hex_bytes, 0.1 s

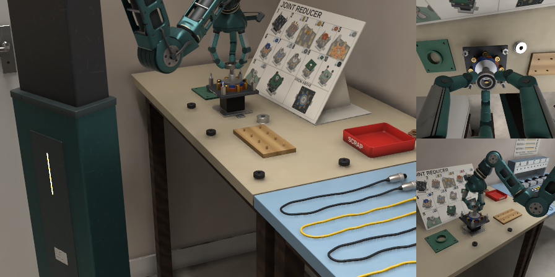R 50 483 1747, 1 100 0, -19 0 -98, 36, tips 0 -25 152, 24 14 152, -22 13 152. Base. Camera 1477, -1 38 93, 100 3 0

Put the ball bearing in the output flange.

8047F882A800800800DB3800800800800800800800800800800800800
